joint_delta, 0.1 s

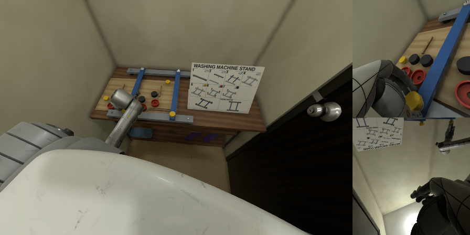R joints -58 13 -19 94 -10 101 -120, 79 -290 192, 44 -35 82, 51 85 9, 104, tips 9 -10 133, 25 112 135, 7 113 135, -11 113 131. L joints -8 23 -1 119 -14 -101 73, 409 494 82, 0 0 -100, -29 -96 0, 38, tips 14 -24 134, 25 -78 136, 7 -78 136, -11 -43 71. Torso joints 855. Base. Camera 113 27 719, 49 20 -85, 38 -93 0

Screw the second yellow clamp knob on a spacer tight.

Rt500500500i500500500m500500500r500500500 L499502500500503504498495t501496500i500504500m500504500r500499499 B500500500
